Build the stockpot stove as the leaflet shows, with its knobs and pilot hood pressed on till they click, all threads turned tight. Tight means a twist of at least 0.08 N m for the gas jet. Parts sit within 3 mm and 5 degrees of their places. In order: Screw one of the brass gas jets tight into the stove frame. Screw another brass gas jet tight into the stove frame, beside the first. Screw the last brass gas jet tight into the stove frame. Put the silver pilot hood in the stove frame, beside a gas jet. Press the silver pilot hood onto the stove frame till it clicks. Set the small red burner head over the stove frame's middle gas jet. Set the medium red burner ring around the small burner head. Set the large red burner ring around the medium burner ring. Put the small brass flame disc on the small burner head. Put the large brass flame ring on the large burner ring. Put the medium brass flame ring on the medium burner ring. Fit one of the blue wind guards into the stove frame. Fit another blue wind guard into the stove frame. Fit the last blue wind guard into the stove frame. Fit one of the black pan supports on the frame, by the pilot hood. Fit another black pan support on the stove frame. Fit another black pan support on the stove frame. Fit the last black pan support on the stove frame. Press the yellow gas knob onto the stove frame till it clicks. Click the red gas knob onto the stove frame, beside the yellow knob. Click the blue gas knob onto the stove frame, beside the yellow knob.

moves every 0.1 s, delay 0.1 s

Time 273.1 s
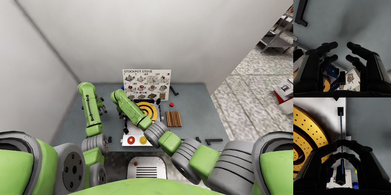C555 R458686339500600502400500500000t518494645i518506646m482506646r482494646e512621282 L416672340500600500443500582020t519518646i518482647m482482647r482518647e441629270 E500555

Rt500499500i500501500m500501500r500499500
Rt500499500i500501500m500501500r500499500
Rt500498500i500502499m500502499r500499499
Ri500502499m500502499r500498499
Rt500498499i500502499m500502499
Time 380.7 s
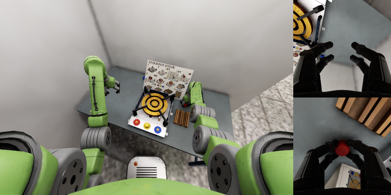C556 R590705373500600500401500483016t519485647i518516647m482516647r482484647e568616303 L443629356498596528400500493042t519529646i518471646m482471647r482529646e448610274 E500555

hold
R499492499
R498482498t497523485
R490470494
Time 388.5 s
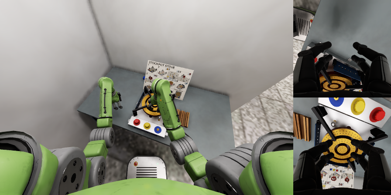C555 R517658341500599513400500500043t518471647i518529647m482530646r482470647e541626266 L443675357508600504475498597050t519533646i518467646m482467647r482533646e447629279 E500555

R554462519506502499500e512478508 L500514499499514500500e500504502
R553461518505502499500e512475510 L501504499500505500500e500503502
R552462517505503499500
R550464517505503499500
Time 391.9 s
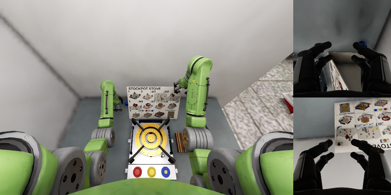C556 R557630355502596527400500507043t518471647i518529647m482530646r482470647e552610272 L443684356509600500500500600050t519533646i518467646m482467647r482533646e447632279 E500555

hold
hold
hold
hold
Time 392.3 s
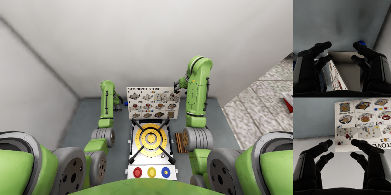C555 R557629356502596528400500507043t518471647i518529647m482530646r482470647e551610274 L443683356508600500500500600050t519533646i518467646m482467647r482533646e446632280 E500555

hold
hold
hold
hold
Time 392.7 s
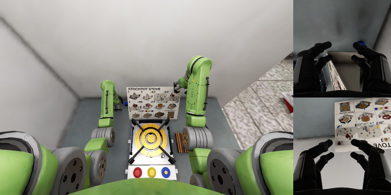C556 R557630356502596527400500507043t518471647i518529647m482530646r482470647e552610274 L443684356508600500500500600050t519533646i518467646m482467647r482533646e446632280 E500555

hold
L504503509e501503512
L509508522
L514513536
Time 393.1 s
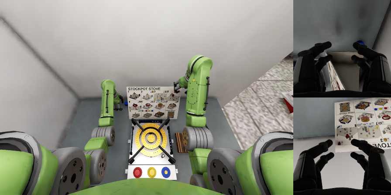C555 R557628357502596528400500507043t518471647i518529647m482530646r482470647e551609275 L444683360509600500500500600050t519533646i518467646m482467647r482533646e446631282 E500555

L516514543
L515513537
L512509527
L506504513
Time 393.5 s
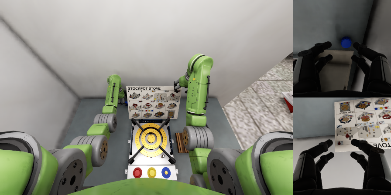C556 R557628356502596527400500507043t518471647i518529647m482530646r482470647e551609274 L450689374509600499500501600050t519533646i518467646m482467647r482533646e448625296 E500555

hold
hold
hold
L500510499
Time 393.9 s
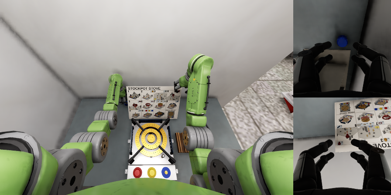C555 R557627356502596528400500507043t518471647i518529647m482530646r482470647e551609274 L451689377509600500500500600050t519533646i518467646m482467647r482533646e448622300 E500555

L500522500500499499500
L500529499
L499528499
L500523498501500500500
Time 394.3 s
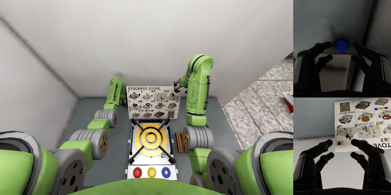C556 R557628356502596527400500507043t518471647i518529647m482530646r482470647e551609274 L451699377510600499499501600050t519533646i518467646m482467647r482533646e448622301 E500555

L500515498
L500507498
hold
hold
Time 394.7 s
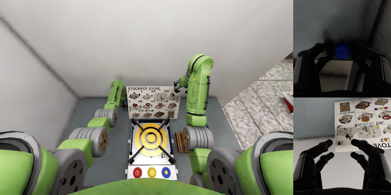C556 R557627356502596527400500507043t518471647i518529647m482530646r482470647e551609274 L451704377510600500499500600050t519533646i518467646m482467647r482533646e448622302 E500555

Lt500498500i500502500m500503500r500498500
Lt500492500i500508500m500508500r500492500
Lt500489500i500512500m500512500r500489500
Lt500489500i500512500m500512500r500489500
Lt500489500i500512500m500512500r500489500
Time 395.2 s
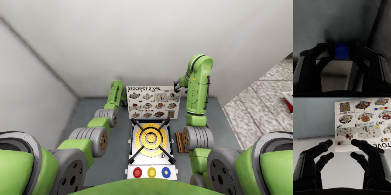C556 R557628356502596527400500507043t518471647i518529647m482530646r482470647e551609274 L451704377509600500499500600041t519528646i518471646m482472647r482529646e448622302 E500555

Lt500489500i500512500m500512500r500489500
Lt500498500i500505500m500502500r500490500
Lt500495498i500508497m500511496r500491497
Lt499482491i500525487m500529485r500474487
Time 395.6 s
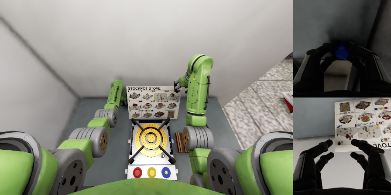C556 R557627356502596527400500507043t518471647i518529647m482530646r482470647e551609274 L451704377509600500499500600017t519516647i518483647m482482648r482518647e448622302 E500555

Lt499471483i500539474m500543472r500461474
L500498499t499470482i500540473m500544470r500459472
L500489499t499474484i500539473m500542471
L500478499t498478486m500541472
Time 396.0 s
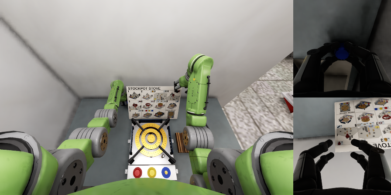C556 R557628356502596527400500507043t518471647i518529647m482530646r482470647e551609274 L451704377509600500499500600005t520508643i518488645m482486645r482516645e448622302 E500555

L500462499t497482489
L500450499
L500440499500499500500
L498438499499495500500
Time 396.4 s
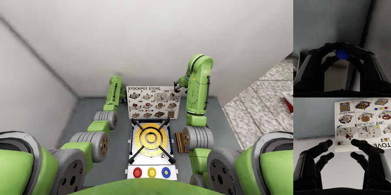C556 R557627356502596527400500507043t518471647i518529647m482530646r482470647e551609274 L451691377509600501499499600000t521502640i518489645m482487645r482517646e448623299 E500555

L491445499499482500500
L484458498499468501500
L482477490499458501500
L484491480499454500500
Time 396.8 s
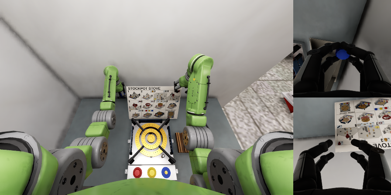C556 R557628356502596527400500507043t518471647i518529647m482530646r482470647e551609274 L447669377508600503475499597000t521502640i518489645m482487645r482517646e447619298 E500555

L490499464499453499500
L495499454500455499500
L499499456500464500500
L500499466500474500500
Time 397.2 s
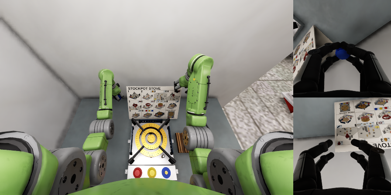C556 R557628356502596527400500507043t518471647i518529647m482530646r482470647e552609274 L443667364505600508421499562000t521502640i518489645m482487645r482517646e447624284 E500555

L501500481500486499500
hold
L500500500499499500500
hold
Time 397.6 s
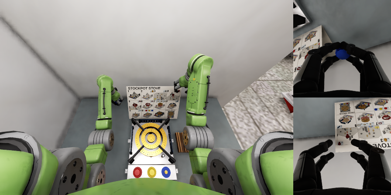C555 R557627357502596527400500507043t518471647i518529647m482530646r482470647e551609275 L443667356504599510409499541000t521502640i518489645m482487645r482517646e447626276 E500555

hold
hold
hold
L500500498
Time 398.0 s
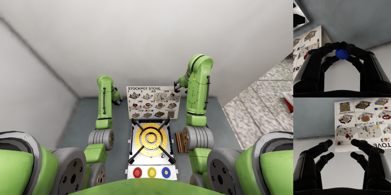C556 R557628356502596527400500507043t518471647i518529647m482530646r482470647e551609274 L443667356503600509409499540000t521502640i518489645m482487645r482517646e447626276 E500555

L500500498
hold
hold
hold
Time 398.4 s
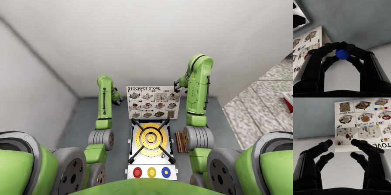C555 R557628356502596527400500507043t518471647i518529647m482530646r482470647e551609274 L443667355503600509409499540000t521502640i518489645m482487645r482517646e447626276 E500555

hold
B498499500
B491496500
B481491500
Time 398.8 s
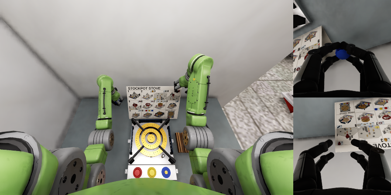C556 R557628356502596527400500507043t518471647i518529647m482530646r482470647e552609274 L443667355503600509409500540000t521502640i518489645m482487645r482517646e447626276 E500555

B470486501
L503496494 B460482501
B452479501
B446476501
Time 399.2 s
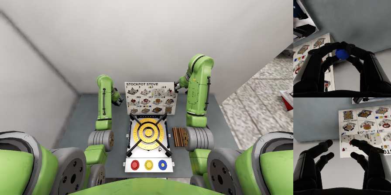C556 R558628355502596527400500507043t518471647i518529647m482530646r482470647e551609274 L443667354503600508409500540000t521502640i518489645m482487645r482517646e447626276 E500555

B441473501
B437472501
B436471501
B436471501
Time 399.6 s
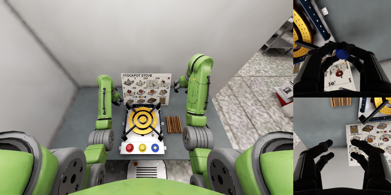C556 R557627356502596527400500507043t518471647i518529647m482530646r482470647e550609277 L443667355503600509409500540000t521502640i518489645m482487645r482517646e446626279 E500555

B439472501
B442474501
B447476501
B454479501
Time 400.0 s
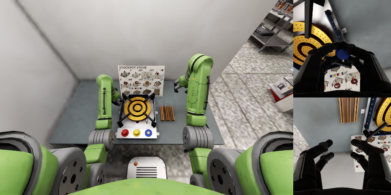C555 R557627357502596528400500507043t518471647i518529647m482530646r482470647e550609278 L442666356503600509409499540000t521502640i518489645m482487645r482517646e446626280 E500555

B463483501
B473488501
B482492501
hold
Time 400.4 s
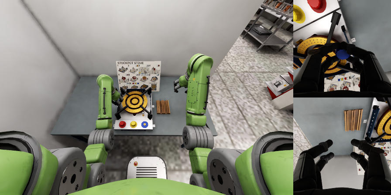C555 R557627357502596528400500507043t518471647i518529647m482530646r482470647e550609277 L442666356503600509409499540000t521502640i518489645m482487645r482517646e446626279 E500555

hold
hold
hold
hold
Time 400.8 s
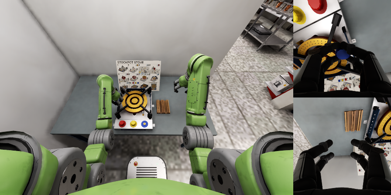C556 R557628357502596527400500507043t518471647i518529647m482530646r482470647e552609274 L443667355503600509409500540000t521502640i518489645m482487645r482517646e448626275 E500555

hold
hold
hold
hold
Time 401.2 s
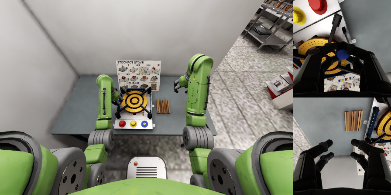C555 R557627356502596528400500507043t518471647i518529647m482530646r482470647e551609275 L443667355503600509409499540000t521502640i518489645m482487645r482517646e447626276 E500555

hold
hold
L511499492
L525499483
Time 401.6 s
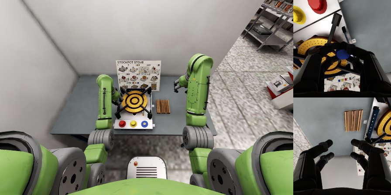C556 R557628356502596527400500507043t518471647i518529647m482530646r482470647e552609274 L443667355503600509409500540000t521502640i518489645m482487645r482517646e448626276 E500555

L540499473
L550499467
L555499465
L556501465499501499500
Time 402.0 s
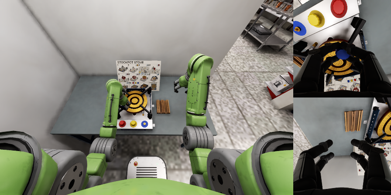C555 R557627356502596527400500507043t518471647i518529647m482530646r482470647e551609274 L457667346503600509408499540000t521502640i518489645m482487645r482517646e452627267 E500555

L556507465
L555513466
L550524469
L544532472500501499500
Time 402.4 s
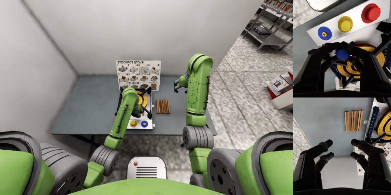C555 R557628357502596527400500507043t518471647i518529647m482530646r482470647e551609275 L483670331503600509409499541000t521502640i518489645m482487645r482517646e455628256 E500555

L533532478
L523525485
L512514492
hold
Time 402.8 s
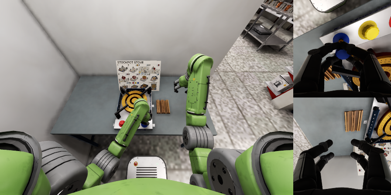C555 R557628357502596527400500507043t518471647i518529647m482530646r482470647e551609275 L495682323503600509409499542000t521502640i518489645m482487645r482517646e455632252 E500555

hold
hold
hold
hold
L499500500
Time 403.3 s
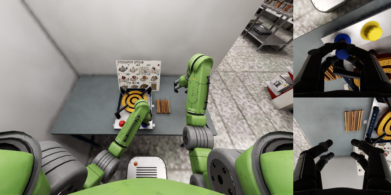C555 R557628357502596527400500507043t518471647i518529647m482530646r482470647e551609275 L496683323504600509409500542000t521502640i518489645m482487645r482517646e455632251 E500555

hold
hold
hold
L500509498502500500500
L500518497503500499500
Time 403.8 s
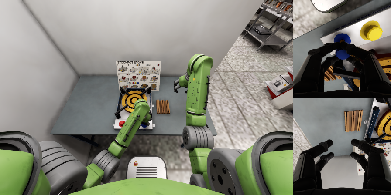C555 R557628357502596527400500507043t518471647i518529647m482530646r482470647e551609275 L496683323504600509409500542000t521502640i518489645m482487645r482517646e455632252 E500555

L500520497
L500514498
L499509499
hold
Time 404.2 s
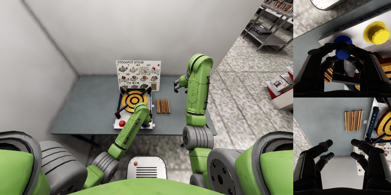C555 R557627357502596528400500507043t518471647i518529647m482530646r482470647e551609275 L496688323505599512409500542000t522502640i518489644m482488645r482517646e454634250 E500555

hold
hold
L498503498
L498498497
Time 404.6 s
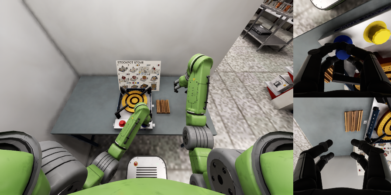C555 R557628357502596528400500507043t518471647i518529647m482530646r482470647e551609276 L496688324505599512409500542000t521501639i518489644m482488645r482517646e454634251 E500555

L499493498
L499489498
L499490498
Le501502502
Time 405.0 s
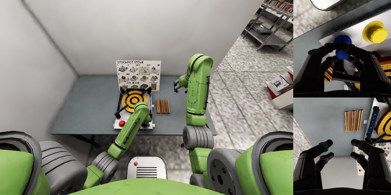C556 R557628357502596527400500507043t518471647i518529647m482530646r482470647e551609274 L496686323505599511409500542000t521501639i518490644m482488645r482517646e454633249 E500555

hold
hold
L500506499
L500512498
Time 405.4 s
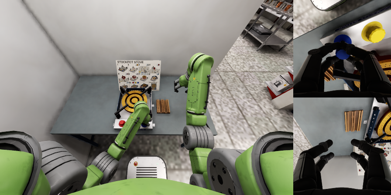C555 R557627357502596527400500507043t518471647i518529647m482530646r482470647e551608275 L496684323505599511409500542000t521501639i518490644m482488645r482517646e454633250 E500555

L500514497
L500510498
L499508499
L500503500
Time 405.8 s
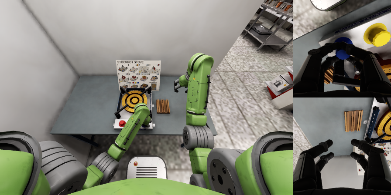C555 R557627357502596528400500507043t518471647i518529647m482530646r482470647e551608275 L496689322505599511409500542000t521501639i518490644m482488645r482517646e454634249 E500555

hold
hold
L500505499t497483488i500541467m500544465r500452465
L499511499t496475479i500549452m500552449r500444449
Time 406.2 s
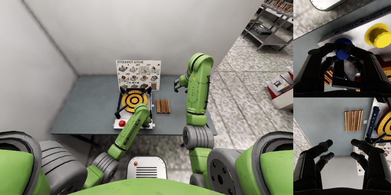C555 R557627357502596527400500507043t518471647i518529647m482530646r482470647e551608275 L496690322505599511409500542000t521501639i518490644m482488645r482517646e453634249 E500555

L499515499t496474478i500550449m500553446r500444446
L499519499
L499520499
Lr500443446
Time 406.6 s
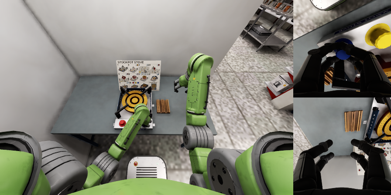C555 R557627357502596528400500507043t518471647i518529647m482530646r482470647e552609277 L496691324506599512409500542000t521499638i518490643m482488645r482517645e454635252 E500555

hold
L499520499500499502500
hold
hold
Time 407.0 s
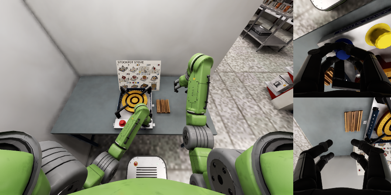C555 R557627357502596528400500507043t518471647i518529647m482530646r482470647e552609277 L496691324506599511409500542000t522499638i518490643m482488644r482517645e454635252 E500555

L499514499
L499508499
L499502499
L499497499
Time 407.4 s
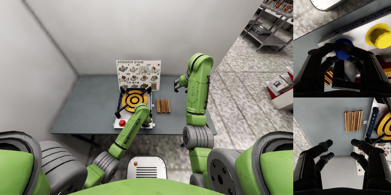C555 R557627357502596528400500507043t518471647i518529647m482530646r482470647e552609276 L496691324505599511409500542000t522499638i518490644m482489644r482518645e454635252 E500555

L499496499
hold
hold
hold
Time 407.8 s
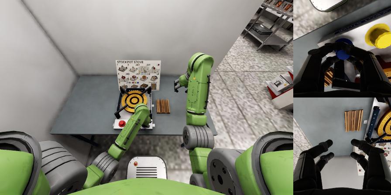C556 R557627357502596527400500507043t518471647i518529647m482530646r482470647e551608274 L496690322505599510409500542000t522499638i518490644m482489645r482517646e453634249 E500555

Lt498480485i500543465m500545463r500451463
Lt499493496i500518491m500519491r500479492
Lt500501500i500499500m500499500r500500501
Lr500501500
